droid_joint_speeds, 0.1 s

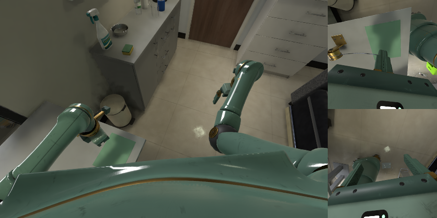R joints 30 -9 35 88 109 132 96, 439 -364 161, 0 0 -100, 0 -100 0, 110. L joints 2 37 -26 125 81 -131 40, 285 244 167, 0 0 -100, -75 -66 0, 0. Torso joints 457. Base. Camera 98 -6 727, 49 -4 -87, -8 -100 0

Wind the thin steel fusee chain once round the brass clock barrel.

[0.01, 0.00, -0.01, 0.03, -0.04, 0.06, -0.04, 0.00, -0.14, -0.28, -0.22, -0.24, -0.66, 0.38, -0.26, 1.00, -0.010, 0.000, 0.000, 0.00]
